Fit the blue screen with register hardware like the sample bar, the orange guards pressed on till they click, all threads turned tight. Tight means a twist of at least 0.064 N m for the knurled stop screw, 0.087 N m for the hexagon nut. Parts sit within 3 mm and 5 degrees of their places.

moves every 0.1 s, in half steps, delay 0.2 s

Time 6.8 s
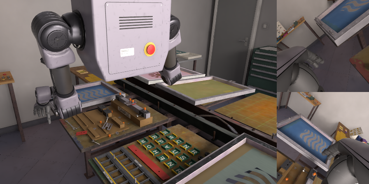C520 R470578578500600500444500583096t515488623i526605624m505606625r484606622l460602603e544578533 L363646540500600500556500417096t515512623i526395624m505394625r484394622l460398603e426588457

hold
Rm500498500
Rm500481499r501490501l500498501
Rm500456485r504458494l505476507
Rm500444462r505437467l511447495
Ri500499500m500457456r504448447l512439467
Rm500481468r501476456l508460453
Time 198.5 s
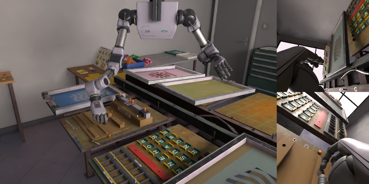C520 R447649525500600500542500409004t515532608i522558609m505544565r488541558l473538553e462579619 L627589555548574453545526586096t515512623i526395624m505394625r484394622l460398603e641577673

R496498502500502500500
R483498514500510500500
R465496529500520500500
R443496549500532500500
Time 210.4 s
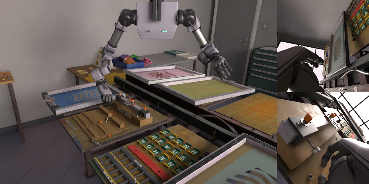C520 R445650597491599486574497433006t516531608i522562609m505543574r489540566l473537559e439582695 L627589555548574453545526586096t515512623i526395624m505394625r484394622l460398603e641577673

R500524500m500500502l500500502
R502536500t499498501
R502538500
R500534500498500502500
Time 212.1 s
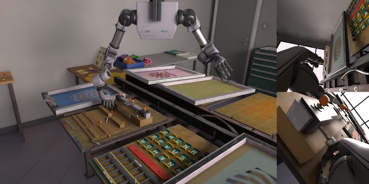C520 R445660597490598485574497433007t515531608i522562609m505543574r489540566l473538560e445585693 L627589555548574453545526586096t515512623i526395624m505394625r484394622l460398603e641577673

Ri500496500
Rt500502501i499496501
Rt500498500i500500501
Rt501500499i500498499m500500498r500500498l500500498
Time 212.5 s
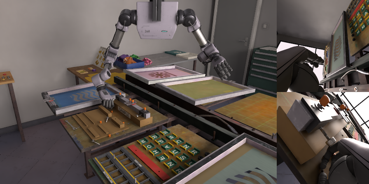C520 R445660597490598485574497433000t515536608i522557609m505543574r489540566l473538560e445585693 L627589555548574453545526586096t515512623i526395624m505394625r484394622l460398603e641577673

Rt501502498i500498498m500500497r500500497
R498498500t501504498i500496498m500500497l500500497
R500490498m500500497r500500497
R500480498m500500497r500500497l500500498
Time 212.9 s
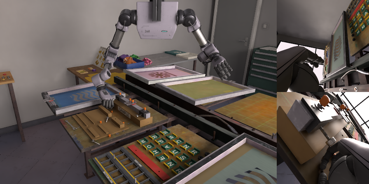C520 R445660597490598485574497433000t516535608i522556609m505544572r489540564l473538558e445585693 L627589555548574453545526586096t515512623i526395624m505394625r484394622l460398603e641577673

R500474498i500497499m500500497l500500498
R500462500t500502500i500498500m500500497r500500497l500500498
R500446500i500499500r500501498l500501498
R500430500r500501499
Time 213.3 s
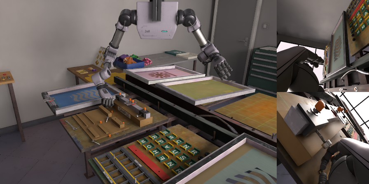C520 R445657597490598485574497433000t516536608i522555609m505544569r489540561l473538556e443584694 L627589555548574453545526586096t515512623i526395624m505394625r484394622l460398603e641577673

R498422500t500503499i500498499r500501501l500501500
R498428498m500500501
R500444500
R502464500
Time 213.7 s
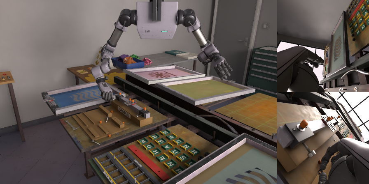C520 R445643597490598485574497433000t515536608i522555609m505544567r488541559l473539554e435579697 L627589555548574453545526586096t515512623i526395624m505394625r484394622l460398603e641577673

hold
hold
hold
hold
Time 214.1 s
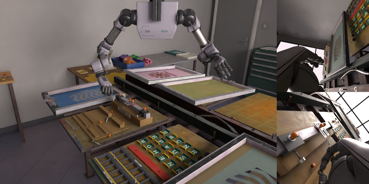C520 R445635597490598485574497433000t515536608i522555610m505544568r488541560l473539554e429574698 L627589555548574453545526586096t515512623i526395624m505394625r484394622l460398603e641577673

B500499500
B498494500
B494486500
B488475500
B484465500
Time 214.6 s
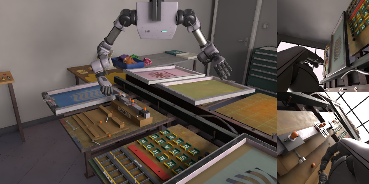C520 R444635597490598485574497433000t515536608i522555610m505544568r488541560l473539554e428574698 L626589555548574453545526586096t515512623i526395624m505394625r484394622l460398603e640577673

B480455499
B477448499
B474442499
B473438500
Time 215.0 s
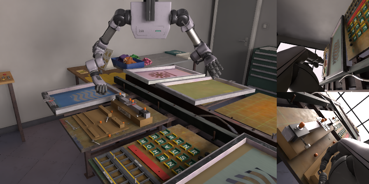C520 R432635604490598485574497433000t515536608i522555610m505544568r488541560l473539554e416574705 L614589563548574453545526586096t515512623i526395624m505394625r484394622l460398603e628577680

B472435500
B472436500
B472439499
B473441499
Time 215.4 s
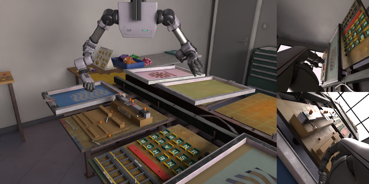C520 R407635618490598485574497433000t515536608i522555610m505544568r488541560l473539554e392574719 L590589576548574453545526585096t515512623i526395624m505394625r484394622l460398603e604577694

B476445500
B480453500
B484463500
B487471500
